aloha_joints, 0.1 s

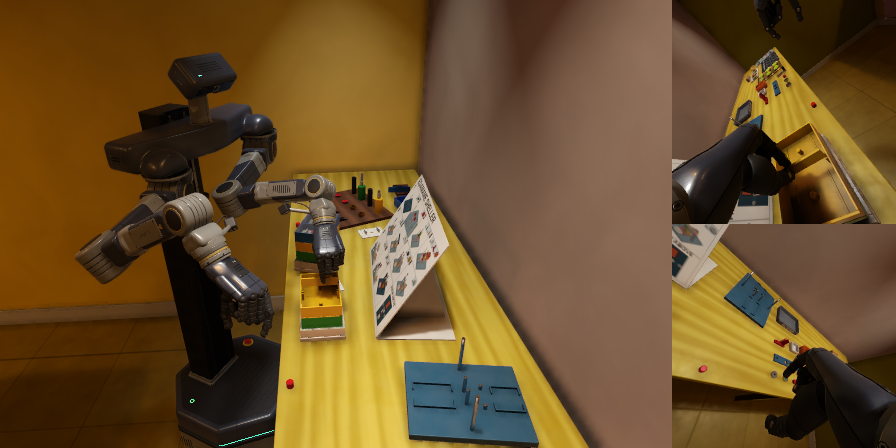R joints 70 88 -58 73 71 -81 -15, 546 -505 243, 3 -24 -97, 99 14 -1, 39, tips 15 9 124, 15 84 125, 6 43 74, -10 40 66, -22 39 60. L joints -69 79 73 74 -40 -79 -56, 526 -162 137, 5 -7 -100, -57 81 -9, 0, tips 16 -39 125, 17 -54 126, 6 -45 64, -10 -42 57, -22 -41 52. Torso joints 562. Base. Camera 998 -1007 795, -40 79 -46, 89 45 -2
[-1.200, 1.387, 1.270, 1.283, -0.700, -1.371, -0.974, 0.00, 0.016, -0.039, 0.125, 0.017, -0.054, 0.126, 0.006, -0.045, 0.064, -0.010, -0.042, 0.057, -0.022, -0.041, 0.052, 1.217, 1.528, -1.014, 1.268, 1.245, -1.411, -0.262, 0.41, 0.015, 0.009, 0.124, 0.015, 0.084, 0.125, 0.006, 0.043, 0.074, -0.010, 0.040, 0.066, -0.022, 0.039, 0.060, 0.562, 0.000, 0.000, 0.000]

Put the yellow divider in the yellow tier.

[-1.207, 1.376, 1.272, 1.289, -0.684, -1.355, -0.986, 0.00, 0.017, -0.048, 0.122, 0.017, -0.046, 0.124, 0.006, -0.045, 0.064, -0.010, -0.042, 0.057, -0.022, -0.041, 0.052, 1.217, 1.528, -1.014, 1.268, 1.245, -1.411, -0.262, 0.41, 0.015, 0.009, 0.124, 0.015, 0.083, 0.125, 0.006, 0.043, 0.074, -0.010, 0.040, 0.066, -0.021, 0.039, 0.060, 0.562, 0.000, 0.000, 0.000]
